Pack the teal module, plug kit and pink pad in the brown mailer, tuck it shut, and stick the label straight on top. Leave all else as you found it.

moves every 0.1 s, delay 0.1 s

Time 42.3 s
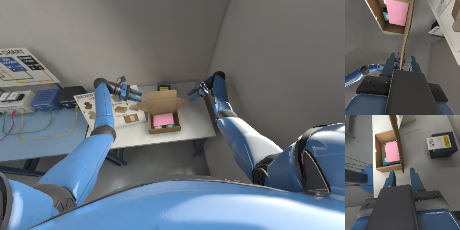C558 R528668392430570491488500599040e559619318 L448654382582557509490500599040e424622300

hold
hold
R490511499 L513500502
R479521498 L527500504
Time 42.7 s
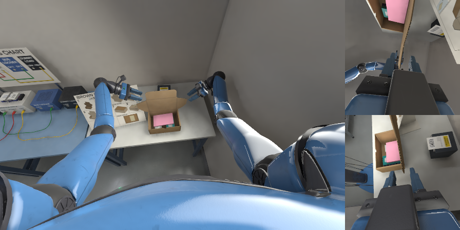C558 R528668392430571492488500599040e559619318 L448654383582556510488500599040e424622301

R475525496 L532500505501500500500
R477524496500501500460 L530500504501500500460
R482518497 L523499503
R488511498 L514499501
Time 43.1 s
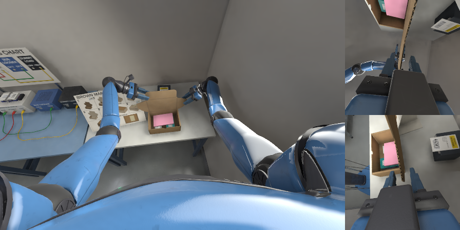C558 R519677391430571491488500599040e554620318 L459654384582556510488500599040e429623301

R495505499 L506500500
hold
R500500500
hold
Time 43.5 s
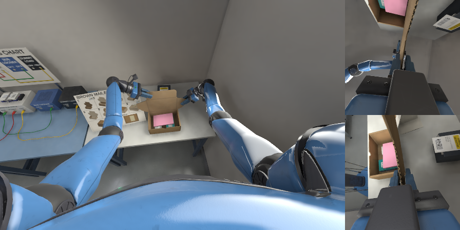C558 R515681391430571492489500599012e553620318 L464654385582556510488499599008e431624301

hold
hold
L500500498508501501500
L501500496515501502500
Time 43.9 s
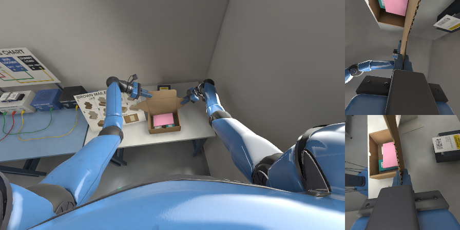C558 R515681391430571492489501599006e553620318 L464654385582556511488498599006e431624301

R500500500500500500500 L501501494518500502500
L501501493519500502500
L501501494519500502500
L501502495518500502500
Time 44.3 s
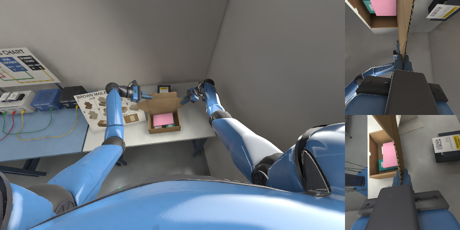C558 R515681391430571492489500599006e553620318 L465654382580554525489472595006e433632291

L501502495518500502500
L501503495519500502500
L501503495519500502500
L501504495518501502500
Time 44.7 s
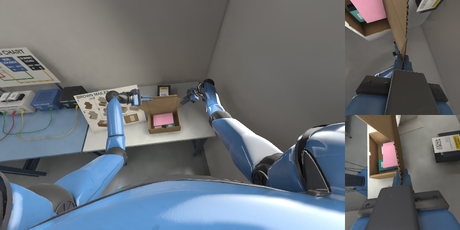C558 R515681391430571492489500599006e553620318 L465655380579547539490447584006e435638281

L501504496518501502500
L501504496519500502500
L501505496519500502500
L501505496518500502500
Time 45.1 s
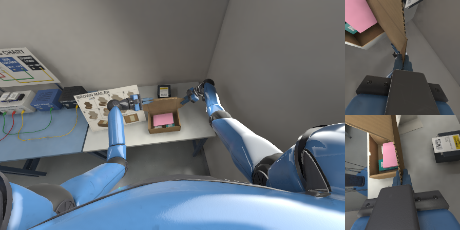C558 R515681391430571492489500599006e553620318 L465657378577537551492425566006e436643271

L500505497518500502500
L500505497518500502500
L501505497518500502500
L500506498518500502500
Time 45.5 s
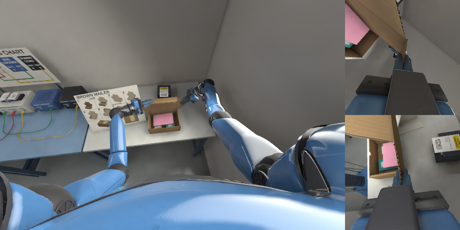C558 R515681391430571492489500599006e553620318 L465659377576524560495410543006e437645264

L500506498518501502500
L500506498517500502500
L501506499517500502500
L501506499518500502500
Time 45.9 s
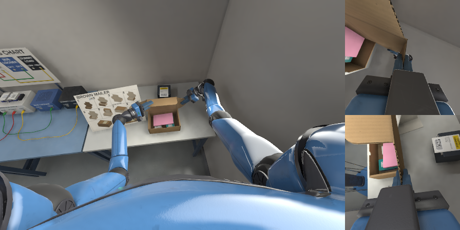C558 R515681391430571492489500599006e553620318 L465661376576512564497402521006e438646261

L501506500518501502500
L501506500517501502500
L501506500517501502500
L501506501518500503500
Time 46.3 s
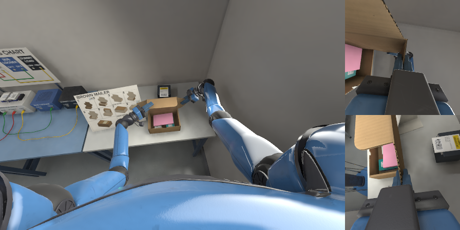C558 R515681391430571492489500599006e553620318 L465664376576496565500400494006e438646262

L500506501518500503500
L500505502517501502534
L500505502517501502500
L500505502517500502500
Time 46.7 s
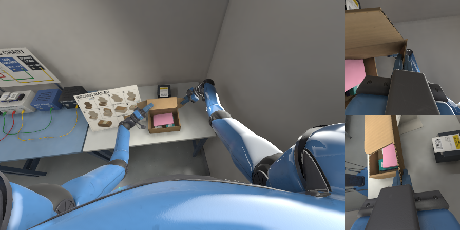C558 R515681391430571492489500599006e553620318 L465667377576479561504407464006e436644269

L501503501510500502500
L501502500503500501500
hold
hold
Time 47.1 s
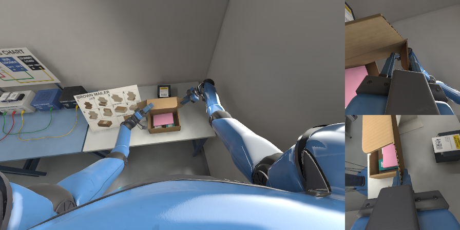C558 R515681391430571492489500599006e553620318 L465668377577473558505412452040e435640277

hold
hold
L485498498495500500500
L470497495490500499500
L463496493488500499500
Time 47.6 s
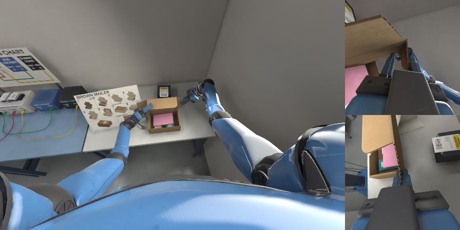C558 R515681391430571492489500599006e553620318 L463668376577475559505411455040e434641275

L465495493490501501500
L474493494497505506500
L485492494504508511500
L492491494508509514500
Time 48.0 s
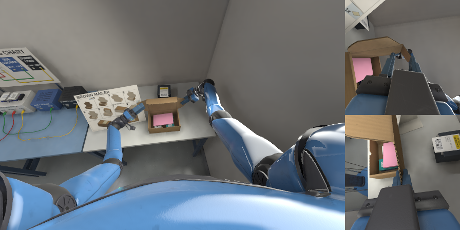C558 R515681391430571492489500599006e553620318 L449665374579485559507406467040e430642271

L495492494509509514500
L497492495510510514500
L497492495510510513500
L496493495509509513500
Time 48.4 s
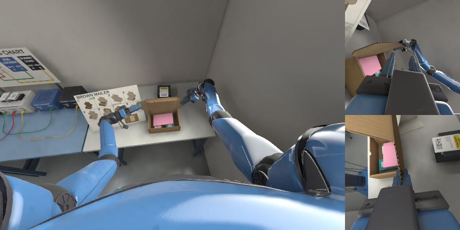C558 R515681391430571492489501599006e553620318 L446662371589496546521414453040e426640275

L496495496509509513500
L496496497509509514500
L495496499509509514500
L495498500509509513500
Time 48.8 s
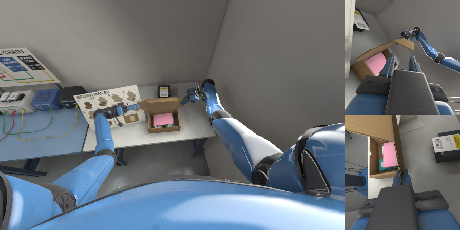C558 R515681391430571492489501599006e553620318 L444660369594509534529427438040e424637279

L495499500510509513500
L495501501510509513500
L494501503509509514500
L494503505509509514500
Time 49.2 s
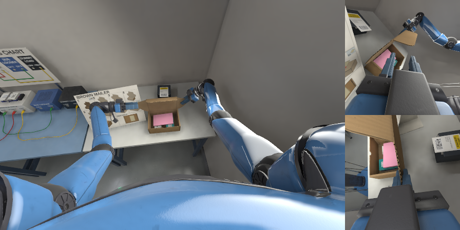C558 R515681391430571492489501599006e553620318 L442659369594523523533444424040e421634284

L494504506509509513500
L493505507509509513500
L493506508509509514500
L493507509509509514500
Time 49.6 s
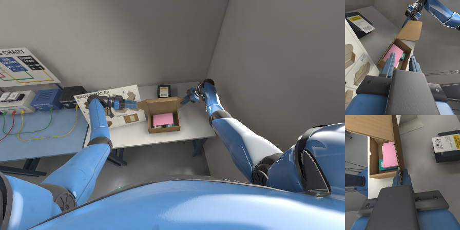C558 R515681391430571492489501599006e553620318 L440661372591538516531460414040e419629291

L492507510509509514500
L491508510509509513500
L492508510509509513500
L493509511510509514500
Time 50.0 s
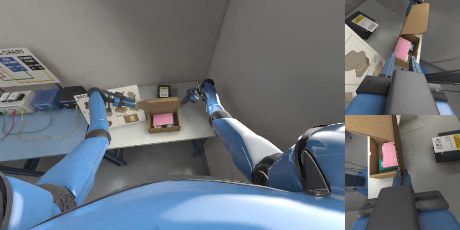C558 R515681391430571492489501599006e553620318 L436664376584554510525479406040e418623298

L495511511509508513500
L505516509507506510500
L515522507504504507500
L521525505
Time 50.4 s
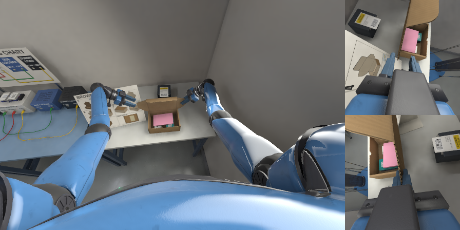C558 R515681391430571492489501599006e553620318 L435670381572569508514497401040e420620302

L523524504501500501460
L518519502
L512511501
L506505500
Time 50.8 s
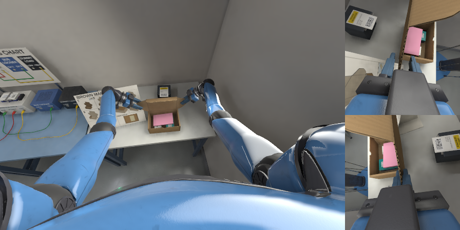C558 R515681391430571492489501599006e553620318 L444680382570571508512499401036e424619303

hold
hold
hold
hold
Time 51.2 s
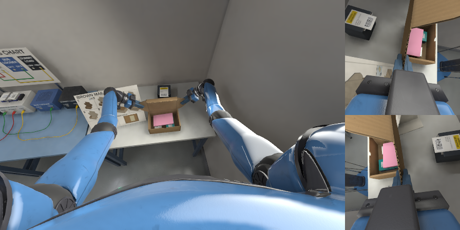C558 R515681391430571492489500599006e553620318 L445681383570571509512500401006e425620303

hold
R500500497500508500500 L500500498500492500500
R499500495500515500500 L501500496500485500500
R499500492501518500500 L502500493501482500500
R499500492501518500500 L503500493501481500500
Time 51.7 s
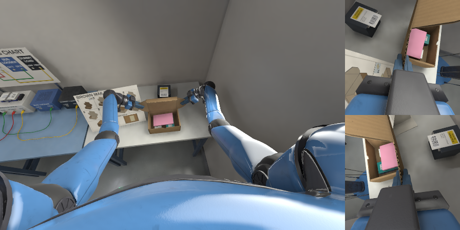C558 R515681390429571500500500600006e553627310 L445681382569571516523500403006e427627296

R499500493500518500500 L503500494500482500500
R498500495500519500500 L503500495500482500500
R497500496500519500500 L503500496500482500500
R497500495500518500500 L504500496501482500500
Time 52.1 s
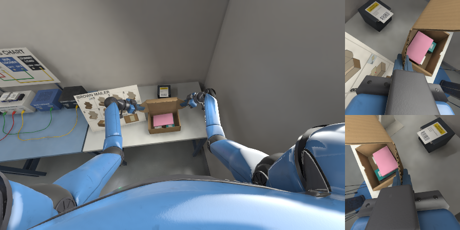C558 R515681387433571523532499595006e552638295 L446681379560571537552501415006e431638282

R497500495501518500500 L504500496501481500500
R497500495501518500500 L505500496501481500500
R497500495500518500500 L505500496500482500500
R496500495500518500500 L505500496500483499500
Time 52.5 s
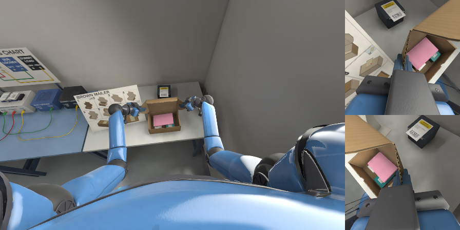C558 R514681385442570541556499583006e550644282 L448681377547570554574501433006e436644269

R496500496501518501500 L505501497501482500500
R496500496501518501500 L505501497501482500500
R496500496500518500500 L505500497500482499500
R495500497500518500500 L506500498500482499500
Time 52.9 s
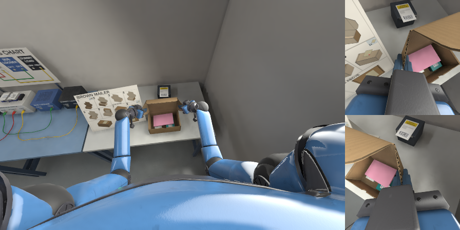C558 R512682383455569556577499564006e548647272 L450682376531569565590502456006e440647259

R495501497500518500500 L506501498500482499500
R495501497500518501500 L506501498501483499500
R495501497501518501500 L506501498502483499500
R496502497502517501500 L506502498503483499500
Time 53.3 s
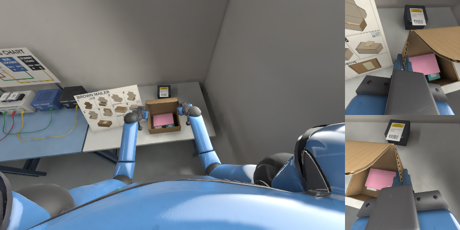C558 R510682382472568568592499539006e547648266 L452682375512568572598501483006e443648254

R496502495504516502500 L506502497505484499500
R496503494506516503500 L505503495507484499500
R497505493509515503500 L505505494510486499500
R498506492512512503500 L504506492512488499500
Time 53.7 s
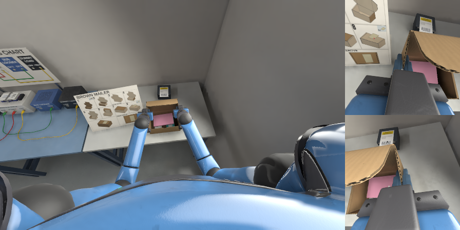C558 R508683379488561579599500515006e546649260 L454683373493561579600501508006e445649248

R500507490514509503500 L503507491515492500500
R501508490515505503500 L502508491516495500500
R501508491516502502500 L501509492516498501500
R502508492515501502500 L500509492515499501500
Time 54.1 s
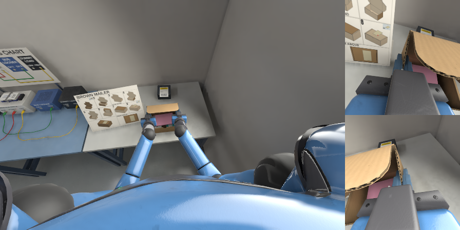C558 R508686375495541591600502505006e549649254 L456685370484541590598498518006e444649242

R502508494513500501500 L499508492513500502500
R502507494512499501500 L499508493512501502500
R502507495512499501500 L499508495512501502500
R502508496512499500519 L498508495512501502500
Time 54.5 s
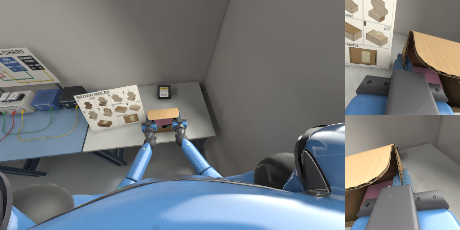C558 R508689372493521597600503507006e551649250 L456689367485521597599497516006e443649238

R502508496512499500500 L498509495512501503500
R502508496512499500500 L499509495512501503500
R501505497508499500500 L500506497508501501500
R499502499503499500500 L500502499503501500500
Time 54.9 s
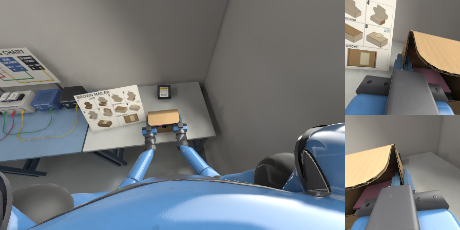C558 R509693370490503599600501510019e549649253 L456692364487502599599499513006e444649240

hold
hold
hold
hold
R502499481
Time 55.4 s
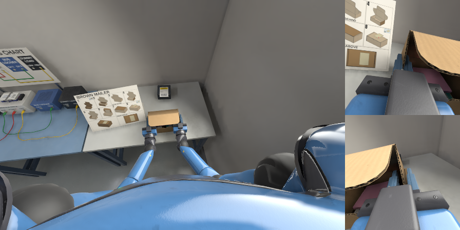C558 R509693371490502599599501510025e549649254 L456693364488501599599499512006e444649241

R504497463500500499540
R502492458498497495500
R499484464495494491500
R496479471494492488500
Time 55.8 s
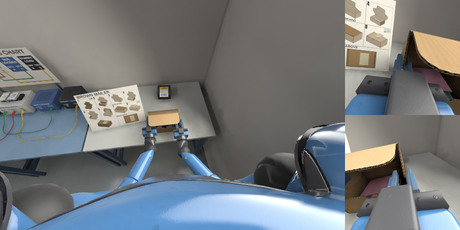C558 R509691358488504599599498512025e556649243 L456693364488501599599499512006e444649241

R494477476494491486500
R494478480494492486500
R494479481494492487500
R495480482495492488500
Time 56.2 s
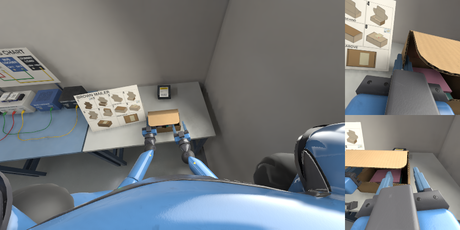C558 R507682347478517596595481525065e566645231 L456693365487501599599499513006e444649241

R495480482495492488500
R495480481494492487500
R495479479493492486500
R494479480493491485500
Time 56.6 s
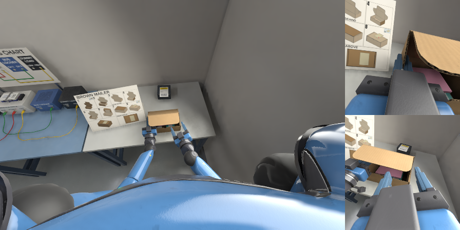C558 R505673338472530591586467538065e573642224 L456693365487501599599499513006e444649241

R492480482493490485500
R491482486493491485500
R489486491493491485500
R485489497493490485500
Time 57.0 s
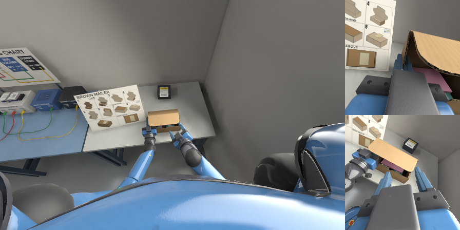C558 R502664330468546583571454553065e576641224 L456693365487502599599499513006e444649241

R482492503493490485500
R481495508493491486500
R478499514493492486500
R476502519493492485500
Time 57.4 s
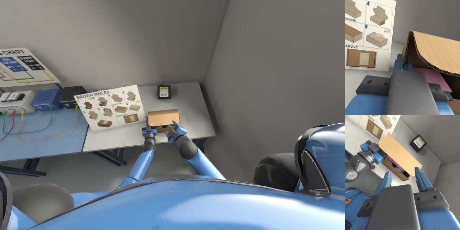C558 R495660331469562572551447567065e568646234 L456693364487502599599499513006e444649241

R475503521493491485500
R475503522493491486500
R475503522493491486500
R475503522493491485500
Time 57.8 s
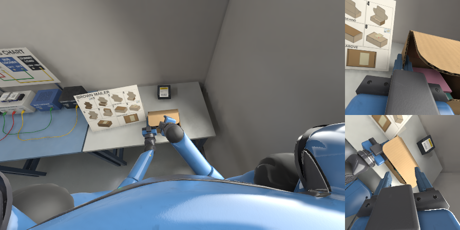C558 R484661340475575561529445579065e550649251 L456693364487502599599499513006e444649241

R475503522493491485500
R475502522493491486500
R476502521493491486500
R478505519494492487500
